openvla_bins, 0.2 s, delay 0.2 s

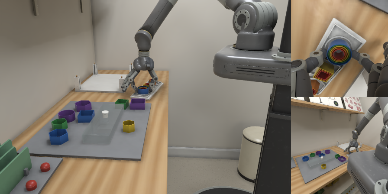R -14 -53 1360, -3 94 34, -98 4 -20, 56, tips 0 -42 176, 30 109 169, 0 38 178, -30 108 169. Camera 472, -1 -94 -35

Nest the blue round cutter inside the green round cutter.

128 128 128 128 128 128 100 128 123 129 128 128 128 128 134 129 128 128 128
